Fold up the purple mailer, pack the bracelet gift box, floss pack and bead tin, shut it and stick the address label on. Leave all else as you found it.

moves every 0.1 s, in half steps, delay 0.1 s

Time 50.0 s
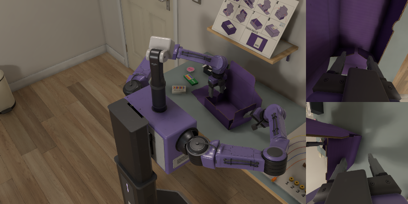C541 R607819570470576557566560455066e600765457 L573821627500600500412500453065e492754644

R453496555454550514500
R465510548457536501500
R478522536454518488500
R488530526447508478500
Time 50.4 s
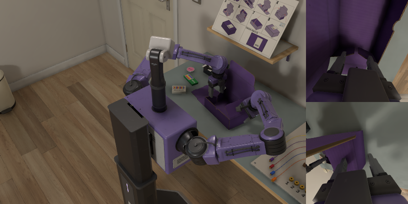C541 R599818578479589541543546422066e601753472 L573821627500600500412500453065e492754645

R497534514446502474500
R503538505449500472500e470466606
R504542499458498478500
R507546497467498482500
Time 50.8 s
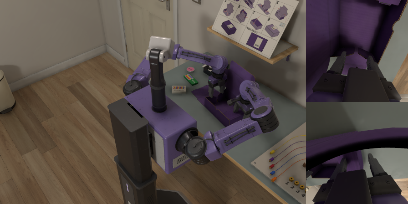C541 R598824580495599511546512412066e597743493 L573821627500600500412500453065e492754644

R505548495476500489500
R508546493481500492500
R508536493485500493500
R507526495489500495500
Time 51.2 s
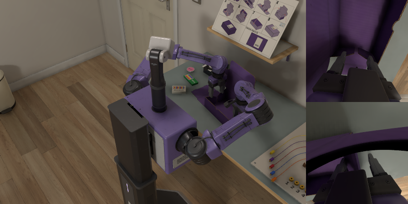C541 R598831579502600497546496411066e594743503 L573821627500600500412500453065e492754644

R504516499493500496500
hold
hold
hold
